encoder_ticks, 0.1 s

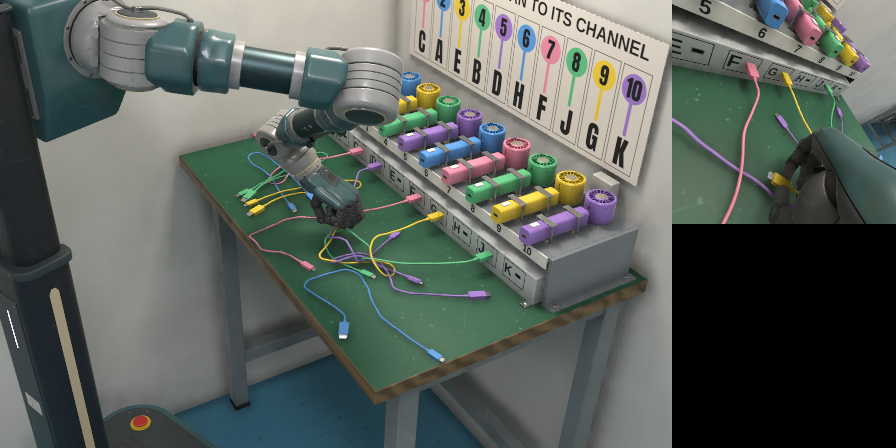R joints 79 53 -126 119 -143 88 -30, 398 -270 20, -1 -1 -100, 41 -91 1, 1, tips 18 34 106, 18 56 108, 7 44 68, -9 40 61, -20 39 54. Torso joints 757. Base. Camera -606 -1108 892, 64 54 -55, 64 -76 0
2946,2651,611,3400,422,3050,1712,1,18,34,106,18,56,108,7,44,68,-9,40,61,-20,39,54,757,0,0,2048

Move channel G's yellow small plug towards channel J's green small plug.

2940,2651,647,3363,522,3087,1749,0,18,41,103,20,48,103,7,44,65,-10,40,58,-20,40,52,757,0,0,2048
